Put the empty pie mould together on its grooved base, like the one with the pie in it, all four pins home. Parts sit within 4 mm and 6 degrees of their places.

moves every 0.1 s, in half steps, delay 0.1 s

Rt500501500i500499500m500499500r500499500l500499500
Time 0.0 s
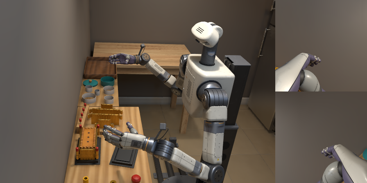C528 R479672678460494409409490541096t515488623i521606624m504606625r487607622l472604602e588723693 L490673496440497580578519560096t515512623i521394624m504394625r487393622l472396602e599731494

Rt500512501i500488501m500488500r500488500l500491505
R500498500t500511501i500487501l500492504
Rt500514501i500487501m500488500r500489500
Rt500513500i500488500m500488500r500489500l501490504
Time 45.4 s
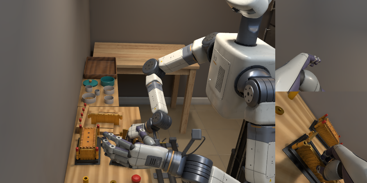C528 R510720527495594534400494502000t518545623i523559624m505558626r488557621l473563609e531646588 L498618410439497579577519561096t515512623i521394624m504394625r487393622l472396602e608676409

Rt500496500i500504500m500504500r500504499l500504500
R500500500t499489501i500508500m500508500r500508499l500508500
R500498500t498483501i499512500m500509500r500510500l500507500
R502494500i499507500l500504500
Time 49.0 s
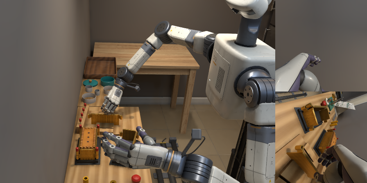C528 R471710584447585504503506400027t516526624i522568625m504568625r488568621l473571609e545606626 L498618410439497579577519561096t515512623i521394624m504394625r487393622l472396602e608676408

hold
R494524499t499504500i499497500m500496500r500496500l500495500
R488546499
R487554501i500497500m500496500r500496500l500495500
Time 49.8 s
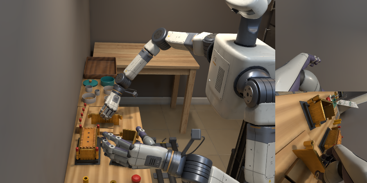C528 R469719584447585504503506400016t515531624i521563625m504562625r488562621l473563609e542614623 L498618410439497579577519560096t515512623i521394624m504394625r487393622l472396602e608676408

Rt501506498i500497499m500498499
Rt500501500i500498500m500499500
Rt501509498i500496499m500498499
Rt502517495i499492498m500496499
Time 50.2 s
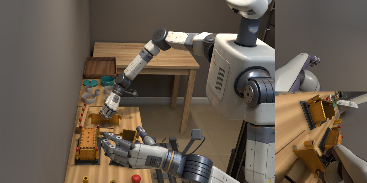C528 R469719584447584504503506400011t515534623i521561625m504560625r488562621l473563609e542615622 L498618410439497579577519561096t515512623i521394624m504394625r487393622l472396602e608676408

Rt502514498i500488496m500497501r500498500
Rt502512498i500489495
R500500498t501511498i500489495m500498501r499496500
Rt501515496i500489495m500497501r499495500
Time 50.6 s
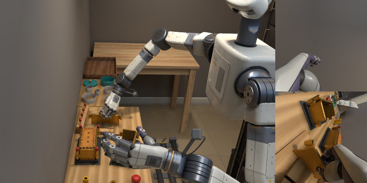C528 R469719584446584504503506400000t516542623i522556623m504558626r488561622l473563609e542615622 L498618410439497579577519561096t515512623i521394624m504394625r487393622l472396602e608676408

Rt501519494r500494500
Rt502523490i499489495m500497500r501494499
Rt503527487m500497498r502494498
R500502500500500498500m500500498r502495497
hold
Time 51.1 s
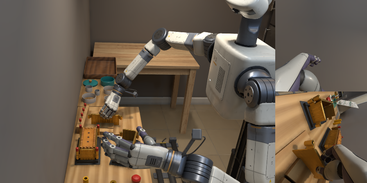C528 R469719584446584504503507400000t516543624i523556623m504557627r487560623l473563609e542615622 L498618410439497579577519560096t515512623i521394624m504394625r487393622l472396602e608676408

hold
R500502498500500500500
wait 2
R501484496
R501462494t504525488m500497500r499498499
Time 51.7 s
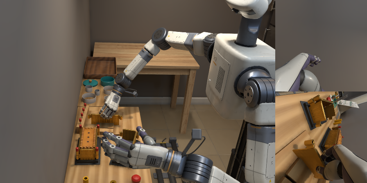C528 R469719584447585504504507400000t516544624i523557623m504558626r488561622l473563609e542614622 L498618410439497579577519561096t515512623i521394624m504394625r487393622l472396602e608676408

R503442486500508500500i498490496m501496499r498497498
R507436477500520500500m501495498r498495497
R512444464498530500500t503524488i498488495m501494497r499494497
R514456456498536502500t502523488m500493496r501495498
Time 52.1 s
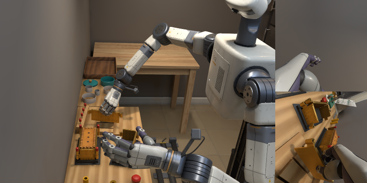C528 R469710582447585507498507400000t517545624i523559624m504558626r486560621l473563609e544607625 L498618410439497579577519561096t515512623i521394624m504394625r487393622l472396602e608676408

R514466454498540502500r502496499
R516470454498540500500
R515472452498540500500
R517472452500540500500
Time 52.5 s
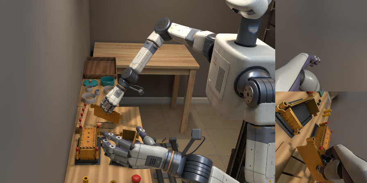C528 R472703574450585519473506404000t518545623i523559624m504557625r487558620l473563609e545601626 L498618410439497579577519561096t515512623i521394624m504394625r487393622l472396602e608676408

R517472452500540502500e495512495
R515474452500540502500e495526495
R516484456498540500500
R516490456500540500500
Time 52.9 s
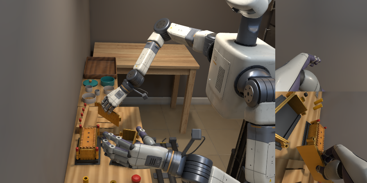C528 R476697565457585531448505415000t518545623i523559624m504557625r487558620l473563609e543603625 L498617410439497579577519560096t515512623i521394624m504394625r487393622l472396602e608675409

R514494454500540502500
R513496452500540502500
R513498452500540502500
R514498454500540502500
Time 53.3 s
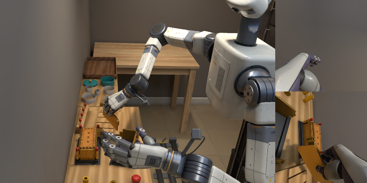C528 R479696556467585541426504432000t518545623i523559624m504557625r487558620l473563609e537608619 L498618410439497579577519561096t515512623i521394624m504394625r487393622l472396602e608676409

R514500454500540500500e452524440
R514500456500540500500e453520436
R514500456500540502500
R514500454500540502500
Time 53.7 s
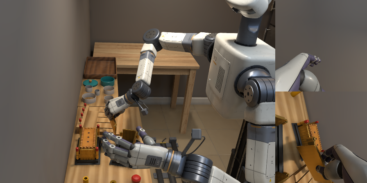C528 R482696548479585548411503455000t518545623i523559624m504557625r487558620l473563609e528613608 L498618410439497579577519561096t515512623i521394624m504394625r487393622l472396602e608676409

R514502454500540502500
R514502454502542500500
R514504456502540500500e468520423
R512502455500538502500e472516424
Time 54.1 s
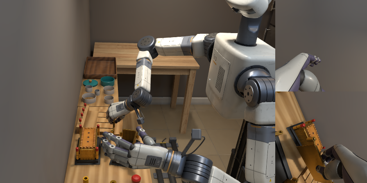C528 R485697539492585552402502481000t518545623i523559624m504557625r487558620l473563609e521620595 L498618410439497579577519561096t515512623i521394624m504394625r487393622l472396602e608675409

R511504461500536502500
R512506466500532500500
R509510475502524500500
R508514483502516500500
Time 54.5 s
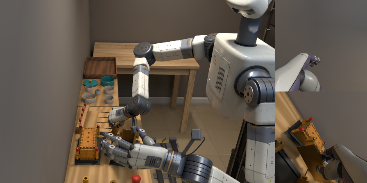C528 R488698531504585552400502506000t518545623i523559624m504557625r487558620l473563609e517624582 L498618410439497579577519561096t515512623i521394624m504394625r487393622l472396602e608676409

R504512491
hold
hold
hold
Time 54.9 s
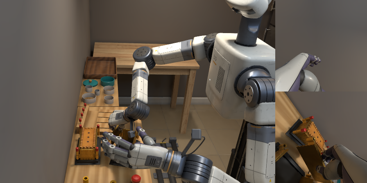C528 R489700529508585553401502513000t518545623i523559624m504557625r487558620l473563609e517627577 L498618410439497579577519561096t515512623i521394624m504394625r487393622l472396602e608676409

R502492502496494499500
R503486503494488499500
R503486503492482498500
R505492503492480498500
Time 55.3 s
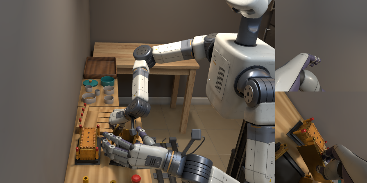C528 R490698529506586551400502508000t518545623i523559624m504557625r487558620l473563609e517626580 L498618410439497579577519561096t515512623i521394624m504394625r487393622l472396602e608676409

R505498503492482498500
R503504503494486499500
R502504500497492497500
hold
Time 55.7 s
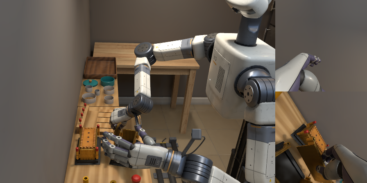C528 R490698530501588547400504496000t518545623i523559624m504557625r487558620l473563609e518624585 L498618410439497579577519560096t515512623i521394624m504394625r487393622l472396602e608676409

hold
hold
R500516500e499502494
R500534500e500510490
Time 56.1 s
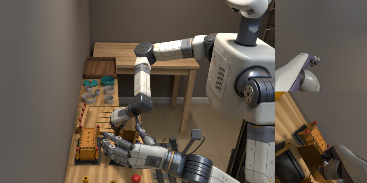C528 R490699530502588547400504496000t518545623i523559624m504557625r487558620l473563609e518624586 L498618410439497579577519561096t515512623i521394624m504394625r487393622l472396602e608676409

R502556498
R500566498500500502500
R502564500
R504550501
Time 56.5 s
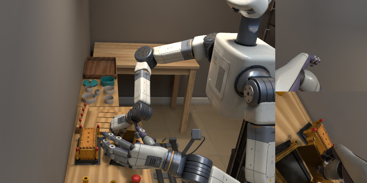C528 R490710529502588547400504496000t518545623i523559624m504557625r487558620l473563609e519628583 L498618410439497579577519561096t515512623i521394624m504394625r487393622l472396602e608675409

R504528501
R502510498
hold
hold
hold
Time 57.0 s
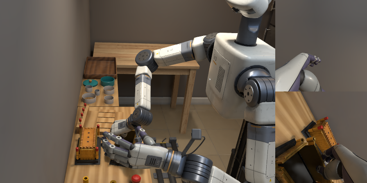C528 R491715529501588547400504496000t518545623i523559624m504557625r487558620l473563609e520632582 L498618410439497579577519561096t515512623i521394624m504394625r487393622l472396602e608675409

R502500500
R504502501
R504506499
R502508498
R500510498
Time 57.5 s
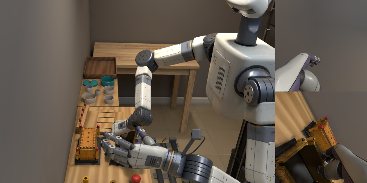C528 R491716529501588547400504496000t518545623i523559624m504557625r487558620l473563609e521633582 L498618410439497579577519560096t515512623i521394624m504394625r487393622l472396602e608675409

R500510500
R500510500
R500510500e497500493
R500510500
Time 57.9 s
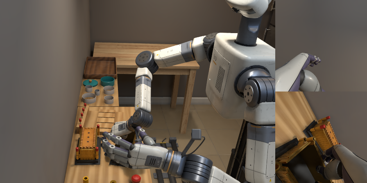C528 R491718529501588547400504496000t518545623i523559624m504557625r487558620l473563609e521634581 L498618410439497579577519561096t515512623i521394624m504394625r487393622l472396602e608675409

R500508500
R500508500
hold
hold
